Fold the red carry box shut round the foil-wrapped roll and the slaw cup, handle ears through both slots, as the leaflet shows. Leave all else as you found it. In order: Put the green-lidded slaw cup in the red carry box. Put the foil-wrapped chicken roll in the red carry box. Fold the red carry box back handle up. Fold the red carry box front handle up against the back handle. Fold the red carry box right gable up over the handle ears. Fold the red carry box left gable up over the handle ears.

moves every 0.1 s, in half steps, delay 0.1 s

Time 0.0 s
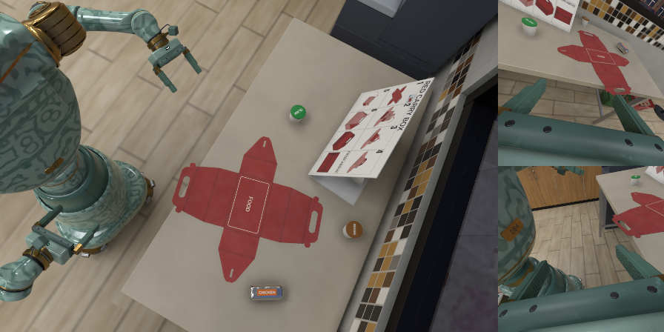C570 R406756297541543580590494457110e311739248 L476754409564543436438479424110e368732444

hold
B501500503
B505502511
B510504523
B515506534
B520507544
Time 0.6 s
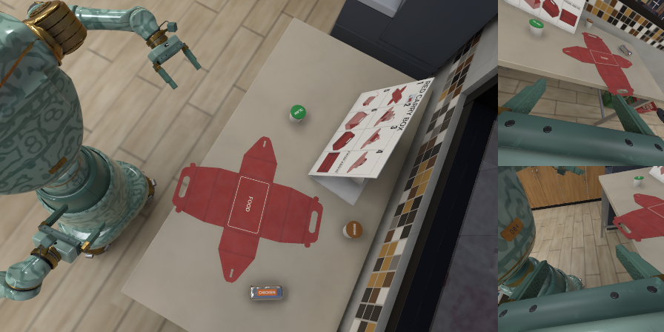C570 R413756299536543583593494463110e322739245 L476754415568543441443480420110e366732444

B524509553
B527511562
B530512569
B532513573
B533514576
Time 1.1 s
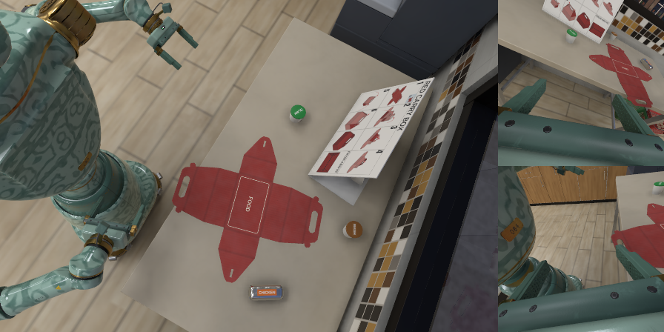C570 R441756310515543589599494486110e365739236 L474754438580543458464480409110e361732440

B534514578
B534514579
B534514577
B532514573
B530512567
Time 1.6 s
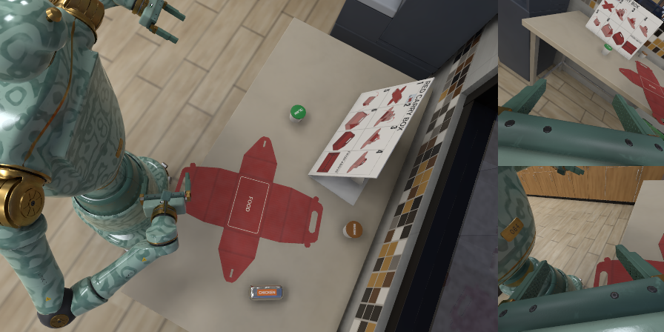C570 R469756333489543589599494515110e418739240 L465754465588543483491480403110e356732435

B526511561
B523509553
B519507543
B515505533
B510504523
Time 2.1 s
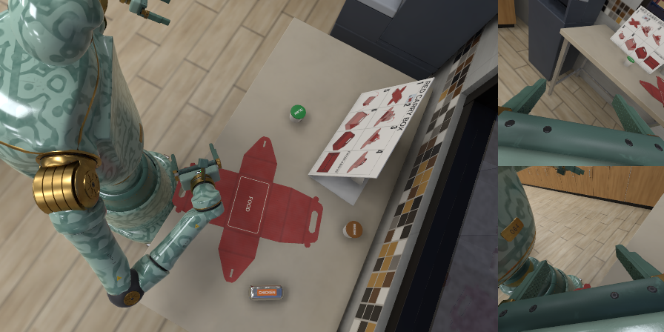C570 R484756351473543586594494533110e450739251 L455754481590543499509479403110e353732430

B505502511
hold
hold
hold
hold
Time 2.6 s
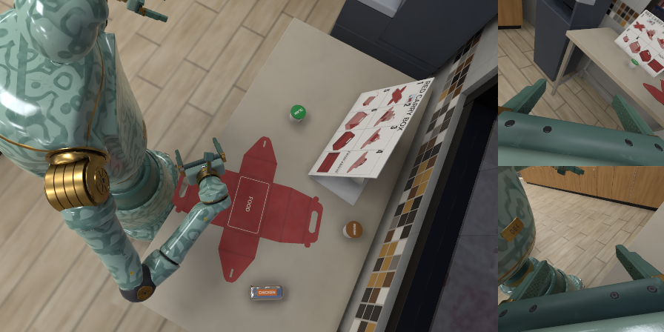C570 R485756353471543585594494535110e453739252 L453754482590543501511480403110e353732430

hold
hold
R526484496496512501500 L552506468489510493494
R555468496493524502500 L603514438478520488500
R567464495493528504500 L618510429476522488500
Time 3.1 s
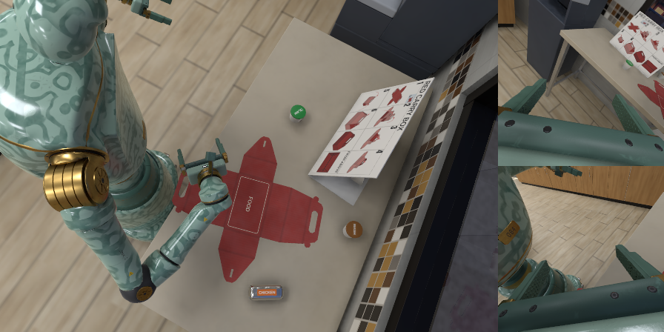C570 R490753353478546586596496526110e455738252 L464755476592539491503472404110e358737434

R566464494491530504500 L607500429478522490500
R562462493491530502500 L600490425482524491500
R562462493491528502500 L599484422484526492500
R564464492493528504500 L599480421485528494500e582536542
R566464492493530504500 L596472416489530495500e591532540
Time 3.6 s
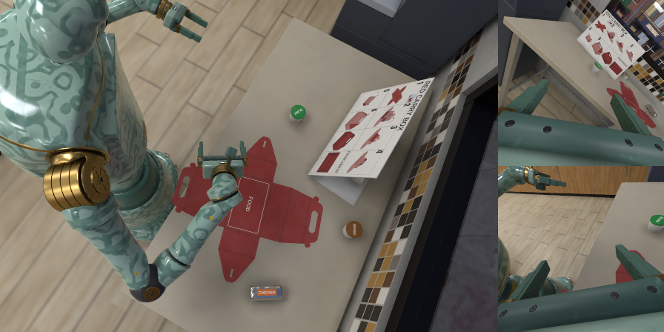C570 R508743351500552585600501500110e462735253 L492753456589528465479457412104e377748446

R564464492491530502500 L591466412493530496500
R562464491491528502500 L585462413497530497500
R562464491491528502500 L579458411500530500500
R564464492491530502500 L575454410502530501500
R564464492491530504500 L569454411508530502500
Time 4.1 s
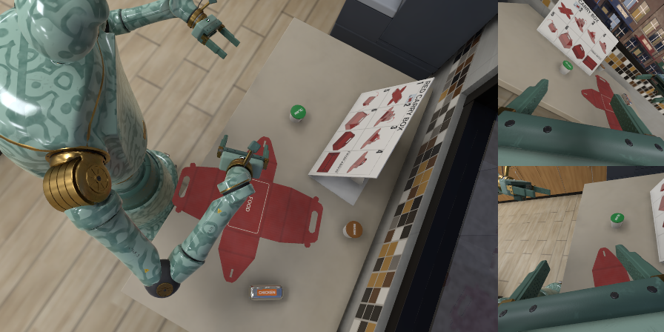C570 R525733349521559578596502473110e471731256 L515743432576525441455455423104e404751457

R563464490491528504496e540480521 L564452411514530504500e620484529
R563466490491528502500 L563448411521528506500e634470527
R563466490491530502500 L564446413531526508500e644452527
R561464489491530502500 L564446428545520512500e652426527
R561464489491528502500 L566446451557512513500
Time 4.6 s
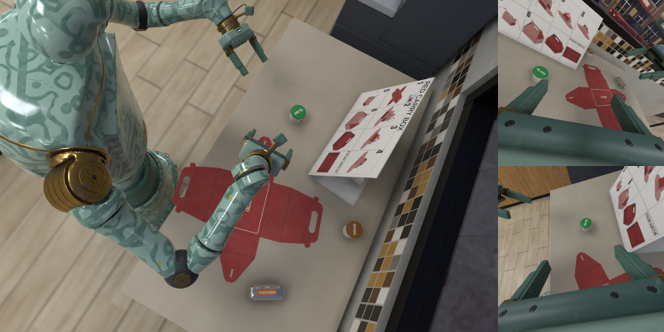C570 R542724346538566564585502447106e483724261 L533730409558546433440469426104e441740464

R561464487491528504500 L567446495564496508500
R557466488491528504497 L562446531563482506500
R533478494494518500500 L537462532541484502500
R509492498
L499498502
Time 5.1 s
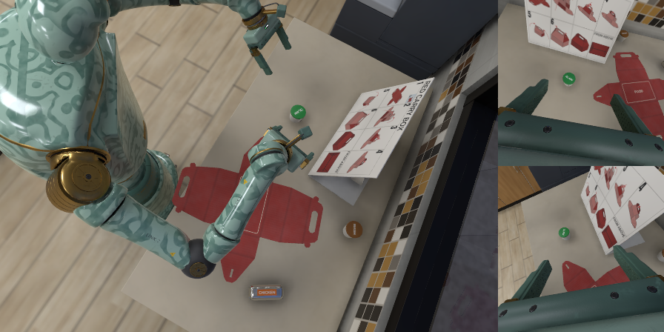C570 R554718344547571552574500433103e491716266 L545720412559572462447499415104e463718468

hold
R500498500
hold
hold
hold
hold
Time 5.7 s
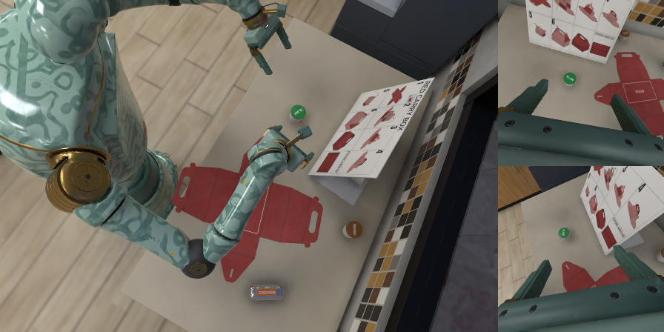C570 R554717344548571552574500433103e491716266 L545720412559571462446499416104e463718468

Le500494506
R500508500e502502494 L500506500e501492513
R500522500e504506486 L500520500e502500517
R500536500e506516483 L500536500e503514519
R500546500e508526484 L500546500e503526519
R500554500e506532483 L500554500e502534517
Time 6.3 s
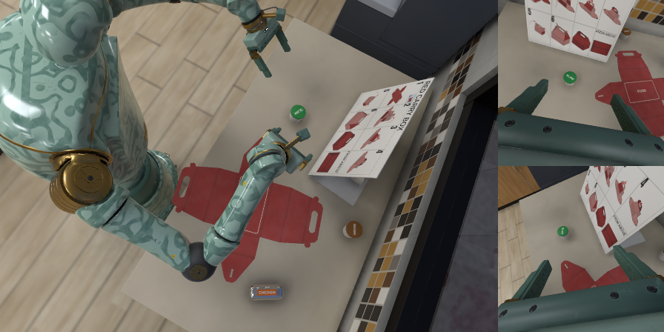C570 R554724344548571552574500433103e492720263 L545726412559571462447499415104e463721473

R500550500e505534487 L499552502e502534515
R498544499e507534489 L500544500500500500500e505534512
R500540500499500502500e508534492 L500538500e508534510
R500540500e510534492 L498538499e508534510
R500538500e508536492 L498540499e508536510
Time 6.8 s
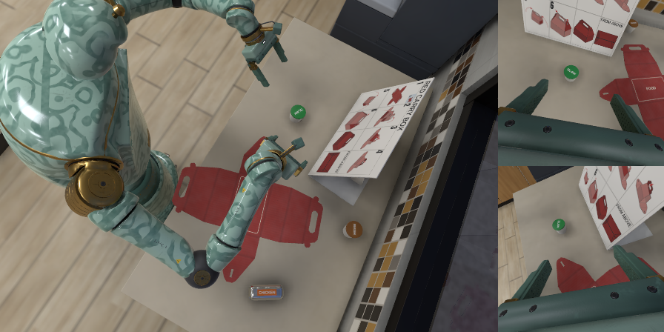C570 R554737344547571552574500432103e494729260 L546739412559572462447499415104e464730476

R498536499e508536492 L498538499e508534510
R498538499e508536492 L498538499e508534510
R498540499e509536490 L500540500e508536510
R498540499e509536490 L500538500e508536510
R498532499e511532490 L498532501e510532511
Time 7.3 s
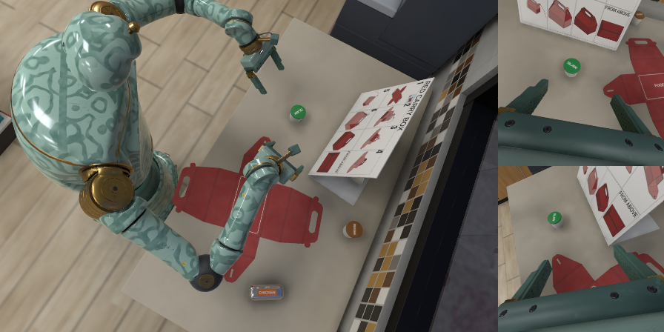C570 R554748344547571552574500432103e496739258 L546750412559572462447499415104e466740479

R498522499501500498500e513528491 L496522501e512526511
R498510499e510514492 L496510499e510514509
Le503502505
hold
R496500501
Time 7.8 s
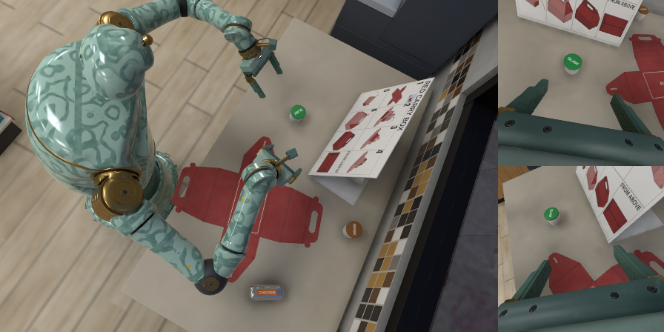C570 R554752344548571552574500432103e498742256 L545754412559571462447499415104e467743481

L500502500
hold
R486502474496500501500 L507502498500504500500
R468504432485502502500 L518508496501512498500
R457506404479504503500 L524512496501518498500
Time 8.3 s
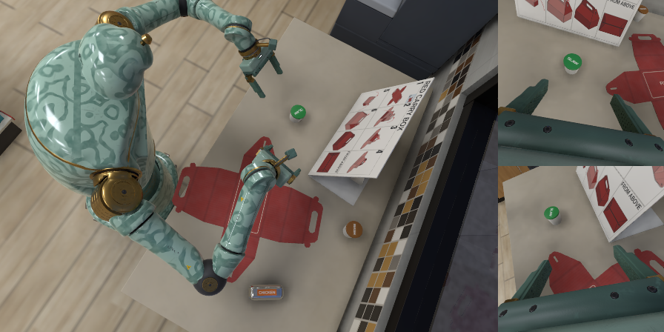C570 R552752340547573550574498432103e495740251 L546755411558571461445499417104e468744480

R452508399479504503500 L526514496500520500500
R452510401478504505500 L528514497500520500500
R455510397476504504500 L528514495500518500500
R459512396476504504500 L526514496500518500500
R462516393476504504495 L526514496501518498497
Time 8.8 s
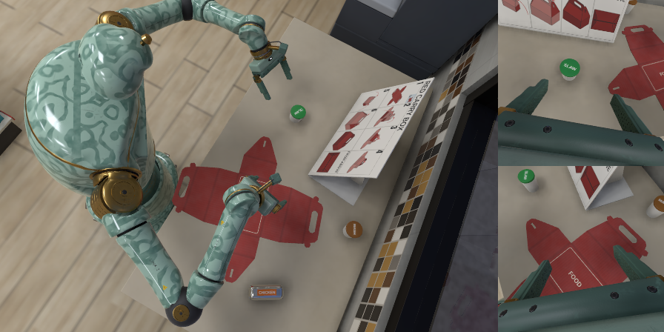C570 R539755313547582532571486431103e477730234 L554758410550571451430499428104e472744476

R470520395483510502500 L526514496501518498500
R477522397496520499492 L526516496500518500494
R485524399507532498500 L526516496500520500500
R489526400512538495492 L526516496498520499493
R495528401514542493500 L526518496498518499500
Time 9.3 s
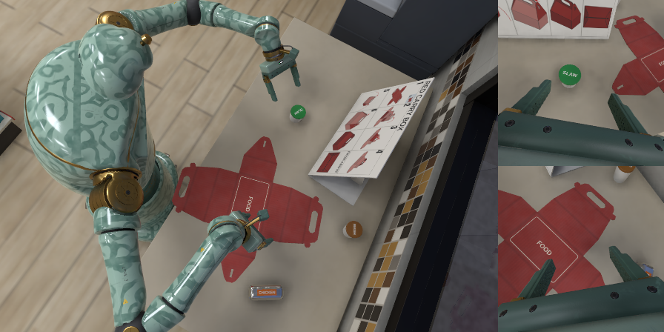C570 R533761285552584518557482420082e451711224 L561763409540571442418499442088e478744471

R499530401516542494492e432454499 L527518499501518498494
R502534399518542494500 L528518497502518499500
R505536396517544492492 L526518496500518500494
R505536396517544492500 L526516496500518500500
R505536400516542494500 L525518498501518498500
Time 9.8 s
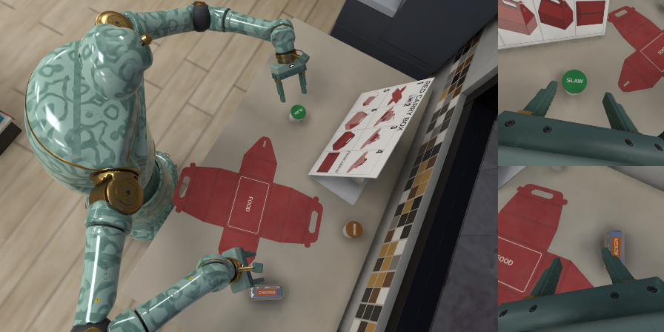C570 R534770258563578507519494402066e437703225 L569768409530571436410499457076e485742463

R503526424512530495500 L519512499501514498500
R500510467505514497500 L508506500
R500500494
hold
R499500502498500499497 L498500499500500500497
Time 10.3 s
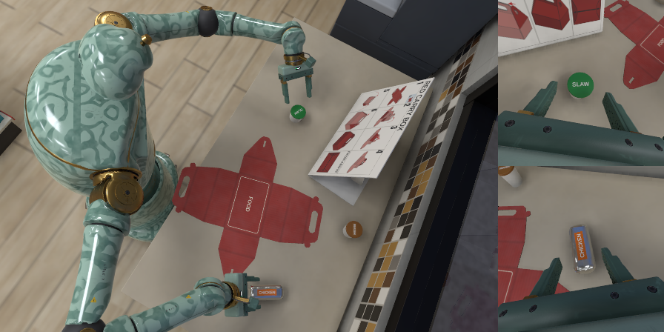C570 R534774245566575501501501400066e436703225 L572770408525570434406500465076e488740459

R510514503498500499496 L503514488500500500496
R526534503 L507536473
R535546501500500500497 L512548464500500500497
R535546501 L512548464
R527538501500502500497 L508540471500498500497
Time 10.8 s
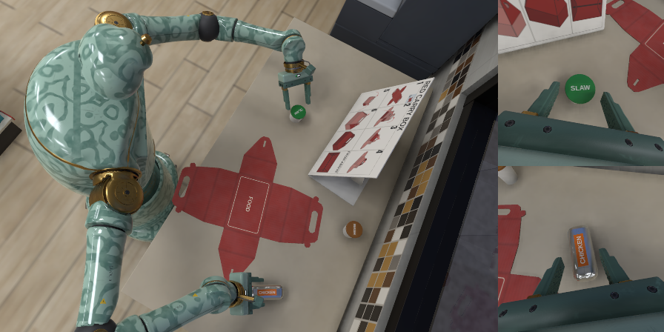C570 R540782245566575501501500400059e444710224 L574778402525570433406500465069e490744453

R520528501 L506530477
R512518501 L504518485
hold
hold
R498498499500500500497 L499498502500500500497
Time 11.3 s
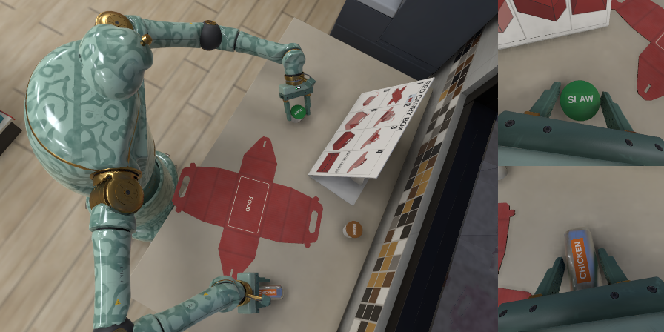C570 R544788245566575500500500400056e448713224 L576784398525570434407500464066e491745449

hold
R500498500500500500497 L498500499500500500497
hold
R498498499500500500497 L498498499500500500497
L500498500
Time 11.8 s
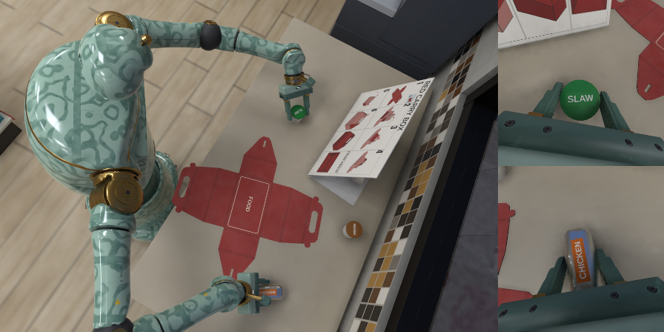C570 R544787245566575500500500400047e448713224 L576784398525570434407500464057e491745449

R500500500500500500497 L500498500500500500497
hold
hold
L500498500500500500496
L500498500500500500509
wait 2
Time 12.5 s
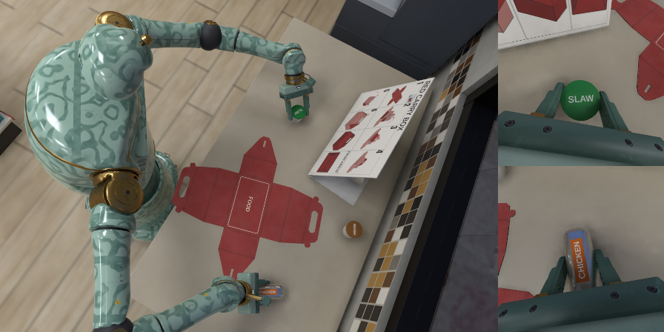C570 R544787245566575501500501400045e448713224 L576784398525571434407500464056e491745449

hold
L498500499
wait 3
R495470519500490500500 L490468483500502500500
R491442541500480500500 L479440463500504500500
R487442557500470500500 L464442447501508498500
R485462564500460500500 L457464435500510500500
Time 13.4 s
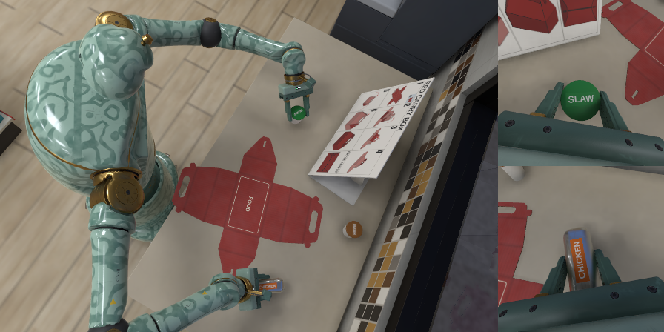C570 R543779253565576509514501401045e445710224 L571775391524571433406500467056e491743452

R484482570501452498500 L453482419500510500500
R483490572501448498500 L449490412500510500500e500520484
R480492575500448500500 L445494409498512499500
R479496579500448500500 L445494411498512499500
R479496579500446500500 L445494409500510500500
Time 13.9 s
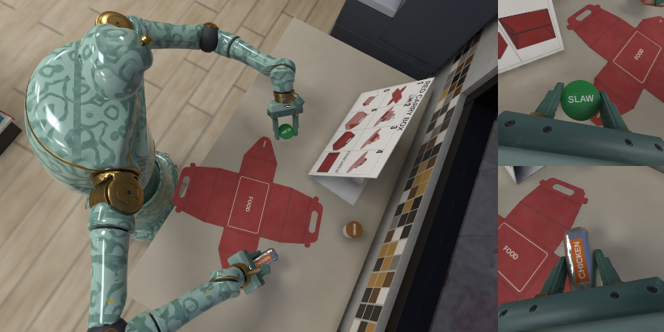C570 R538776273554576537557500418045e447710224 L558772368517571431403500477056e491747447

R478496577500446500500 L443496409500510500500
R478496575502448501500 L445496411500512500500
R478498575502448501500 L445496411500512500500
R479500571500448500500 L448498414498510499500
R478504569501450498500 L449506418498508499500
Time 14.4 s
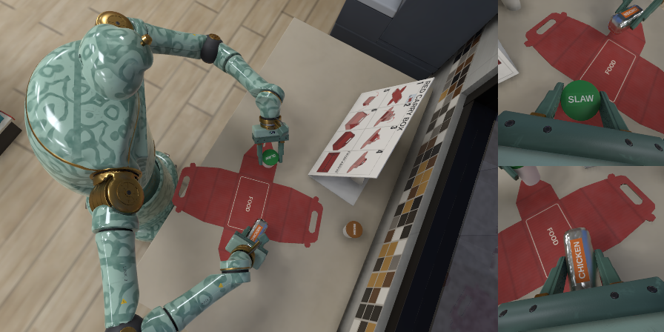C570 R532776293529576559589501455045e456718225 L543772343510571430401500486056e493749436

R477516573501462498500 L452518423500508500500
R479528573500474500500 L458526433e494524453
R485520548 L473518460e494520469
R494506517500496500500 L489506487e496508491
hold
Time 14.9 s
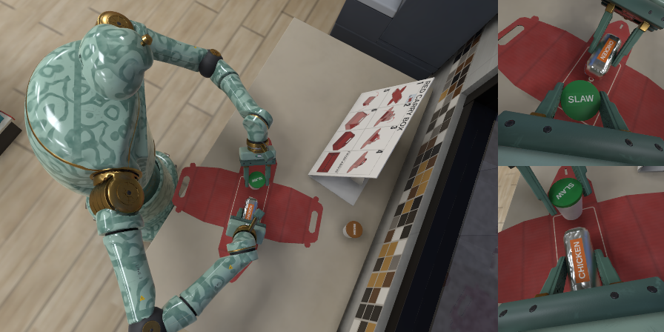C570 R528780307516576564597500475045e464726228 L535777330508571430401500490056e493753427

hold
R497520510 L499518496
R495536517 L498534491
R496532514 L500532494
R499520504500500500521 L501520498500500500519
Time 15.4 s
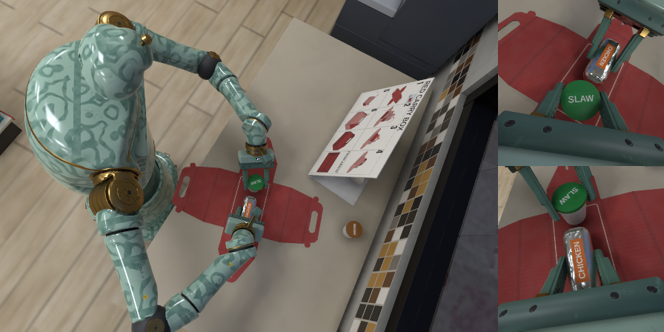C570 R528786309516576564597500475045e466729229 L535782328507571430401500490056e491756426

R498510499 L498508499
hold
hold
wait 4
R498496499
hold
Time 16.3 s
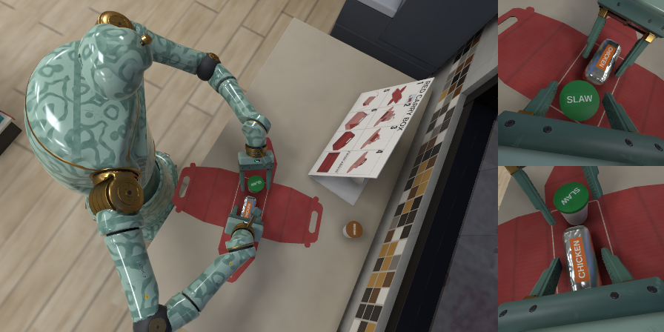C570 R528788309516576564597501475066e466729229 L535783328507571430401500490075e491756426

hold
hold
R495452480 L496454524
R497410462498500499500 L488414545502502501500
R533422469484498504500e519482505 L453428537517508498500
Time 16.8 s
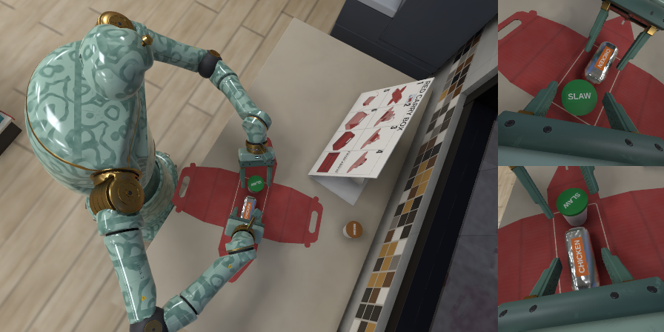C570 R528778305516576563597500475066e462724227 L534775333507571430400500490075e493752431

R578460487471498509500 L417470518534512496500
R603482494462498511500 L403496508542514497500
R605488494460498510509 L398502511544516497507
R600496495460498510500 L398506512545516495500
R599508495460498510518 L400516511545516495511e517450453
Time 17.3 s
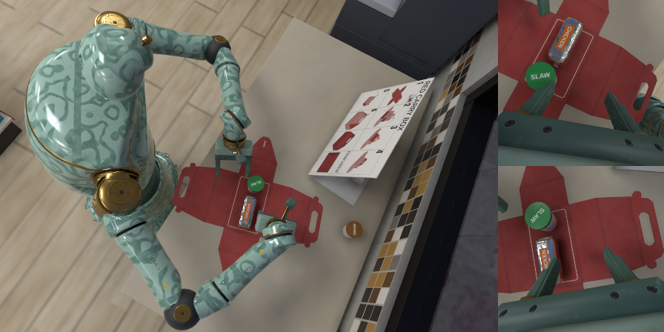C570 R552772302507593537597502477075e489728242 L509772337503591459400505504082e499736429

R599522493461498508500 L404528510542516497500
R597532492463498509514 L406536511542514499510
R591536493463498507500 L412538512540512498500
R584536493465498507500 L419536510536512497500
R559524495474498504500 L442524508523510498500
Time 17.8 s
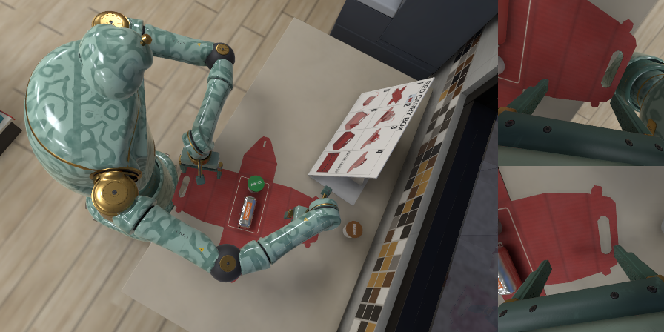C570 R577780301496600506598505478104e511724271 L485781339503600495402504518103e500728412

L474510504511504499500
R504500499 L494500500
hold
hold
hold
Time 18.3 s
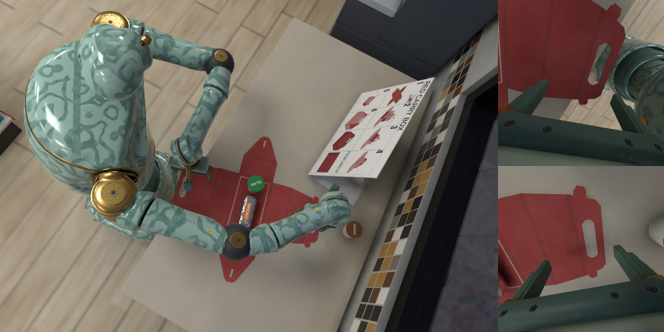C570 R580782301496600501598504479104e514723277 L482783340504600499402504520103e500727409

R499522504 L500522500
R498544508 L500544500499502502500
R498546508 L502544501
R497532503500502500500 L502530501
R498518501 L498518499
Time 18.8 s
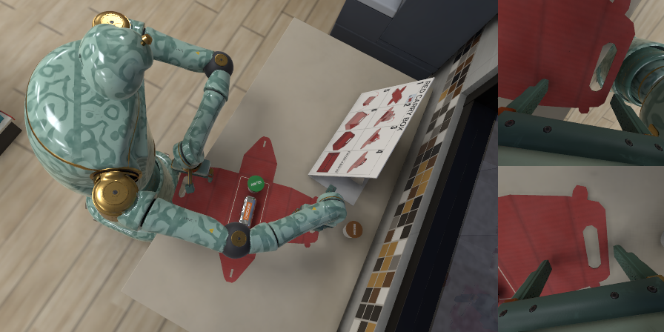C570 R580790302496600501597504478104e514728278 L483791340503600499402503521103e499732410

R498508501 L501510498
R493504502 L507504498
R489504503 L511502497
R489504503 L509502498
R491502502
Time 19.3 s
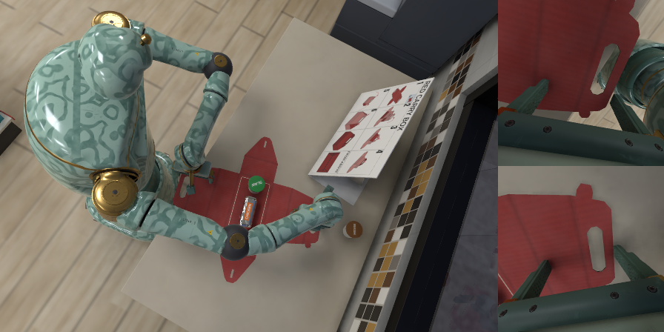C570 R579791302498600501597502478104e513729277 L484792339503600499402503521103e499732409

hold
hold
R496498501516502500500 L504498499485502502500e500526533
R496496499533504498500 L505494497468504504500
R496494499538506497500 L505492497462506504500
R495492503538508497500 L503490495462508504500
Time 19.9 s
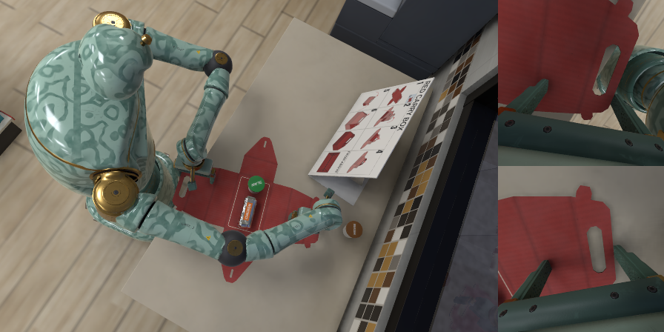C570 R579791302500599516597504476104e510731270 L484792339501599484403505522104e499739420

R496486507536512495500 L502484492463512507500
R496478509535514495500 L502476492465514507500
R492464508533512494500 L506462493467510506500
R487452509531506494500 L510450492471504507500
R479442509527502493500 L519442492473502507500
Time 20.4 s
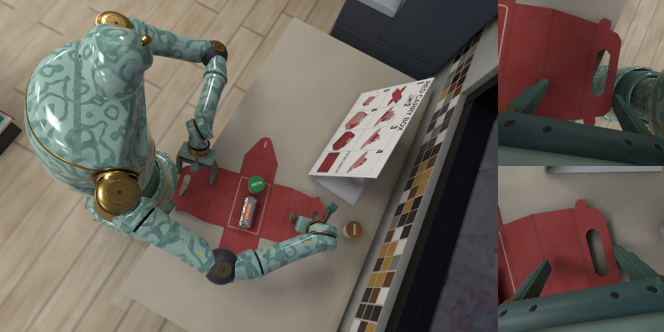C570 R579784303509589545595506468105e503735259 L485785338492589455405506530104e495747434

R472442511523500492500 L527442491475500508500
R464448511520498495500 L536446491480498505500
R458458512518496501500 L542454490483496502500
R454462511516494508500 L548458490484494492500
R453466513516492517500 L548462490484492483500
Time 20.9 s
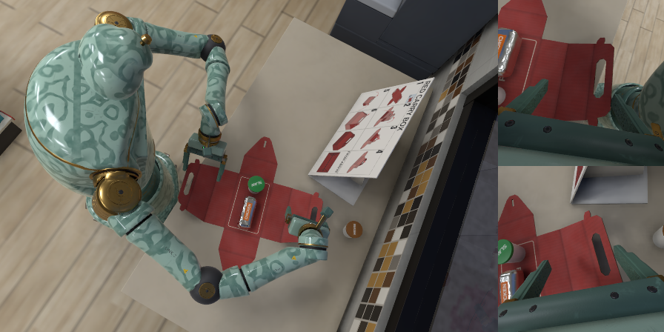C570 R571770305515579560595505470105e495734249 L492771336486579440404505529104e494747438

R469480508511494515460 L533478494489494487460
R487492503504498507460 L513492497496498493460
R493498502501498502460 L504498499499498496460
R498498501501498502460 L501498498501498498460
R500498500499500502460 L500498500500500500460
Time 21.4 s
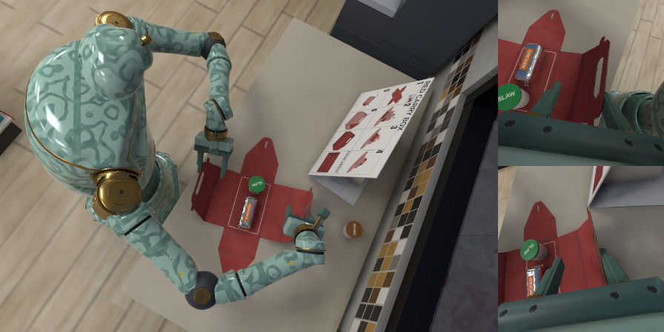C570 R566766306507576565596514474044e494734248 L497767335494576435404514525061e494746439

R498500499500500500471 L500498500498500499460
R498500501 L500500500498500499476
hold
R484484504503500505500 L514484495498500491500
R460458510505500514500 L540458490495500480500
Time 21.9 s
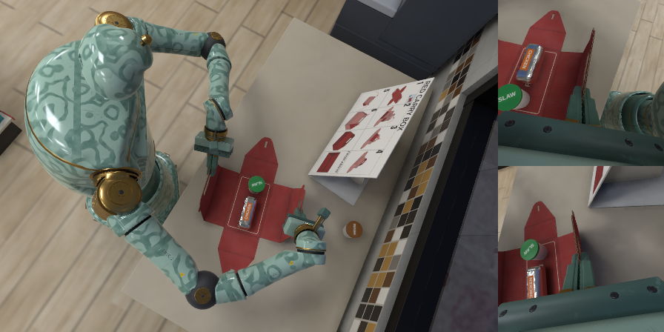C570 R566766306506576565595514474001e494733248 L497767335494576435404514525001e494746439

R442450516507500520500 L555450486493498471500e510474492
R440462515506500524500 L557462486491498464500e505486495
R442478516506500524500 L555478487491498464500
R446488515507500520500 L553488487492498467500
R458494512506498516521 L540494490494498476520
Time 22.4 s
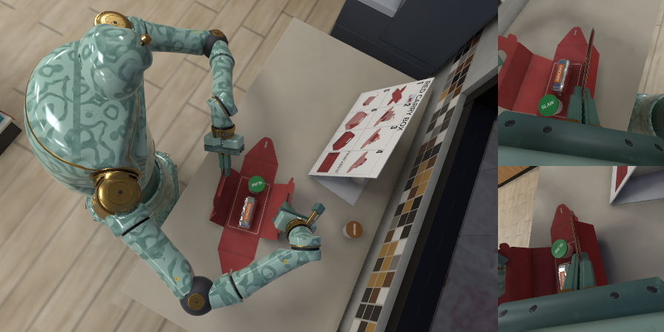C570 R552757310493573568591532474001e490731243 L511758331513570429412541524001e496742438

R480496507 L518498496
L504500499
L500500500501498498500
R493500502498500493500 L513492497499498496528
R480498505495500480500 L540476490498500493500
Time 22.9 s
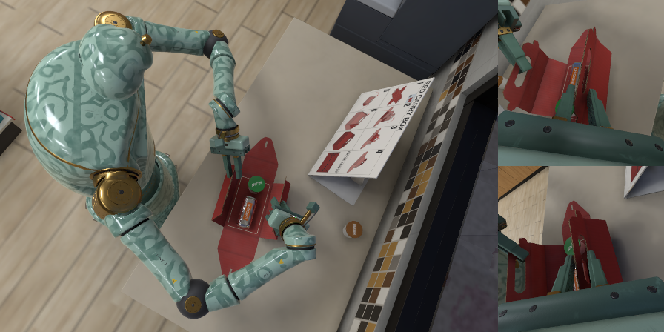C570 R548756311490571570590537476022e489731242 L516757330520567428415549522037e496741438

R474500506493500471500 L555468486498500491540
R471504507494500469500 L558466484498500491540
R478504507494500476500 L547474487498500493524
R489502503 L522486493
hold
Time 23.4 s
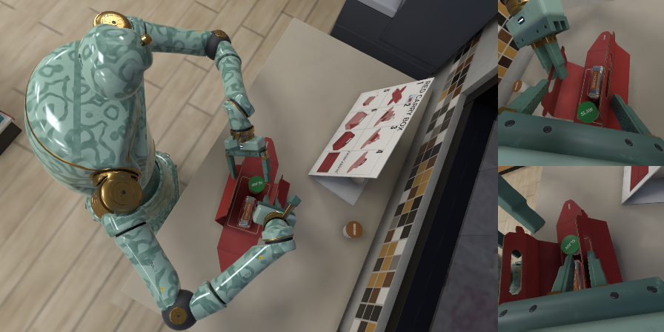C570 R542757313507576565595514474022e481730236 L528750327523564427419554521104e498737433

L499498502501498498500
hold
hold
R480500505498500493500 L518502494501500504500
R464502509498500485500 L536506491503500511500
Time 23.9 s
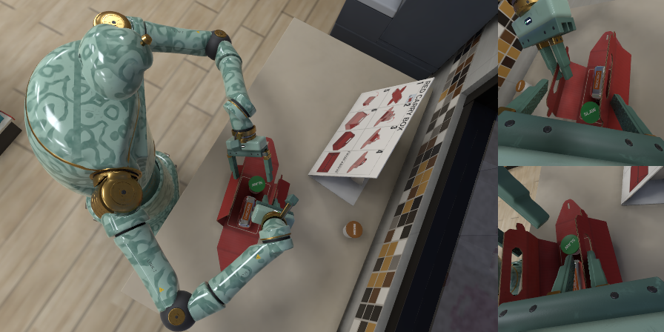C570 R542757313507576565595514473022e479730235 L529750327524564427419554521104e499736432

R469502506498500485500 L534512490506500524500
R482500504498498491500 L524520494510500540500
R495500503499498496500 L515526498513500547500
R500500500499500498500 L506526500512500549500
R505500497 L489524503511498544500
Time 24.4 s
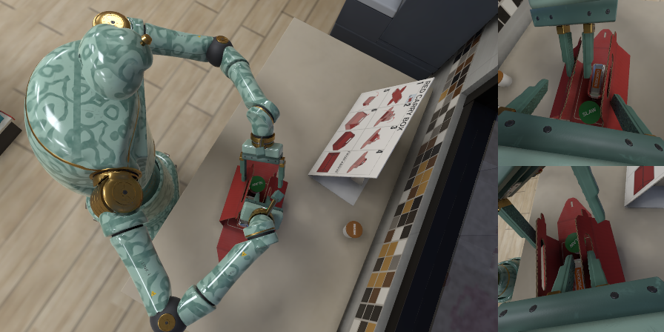C570 R536758314514576563596504474022e475729233 L536755325501574433406524525104e500731421

R509500496 L476520506511498538464
R507498498 L480512505507500522500
hold
L496502501502500501497
hold
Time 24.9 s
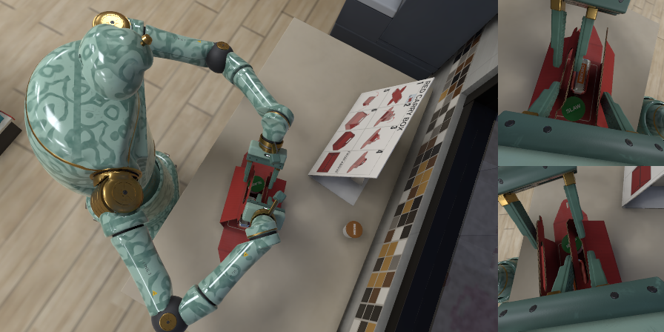C570 R538758314514576563596504474023e476729233 L533758326484576437403500525066e500730417

L498500499500500500500
R499494498
R493462480 L498502499
R484434457 L498504499500500500490
R470446432501506498500 L498506499500500500490
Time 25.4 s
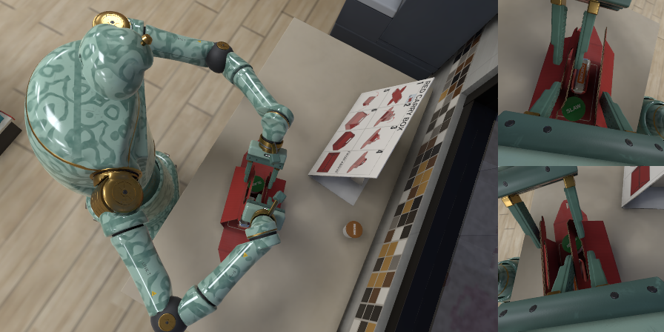C570 R537753311514576563596504474023e473726231 L533759326484576437403500525057e500730417

R460476417503512497500 L498506499500500500490
R451492409503514497500 L498510499500500500490
R452498407503514497495 L498512499500500500490
R457510410501512496500 L498514499500500500490
R461522411501512498496 L498514499502500501490
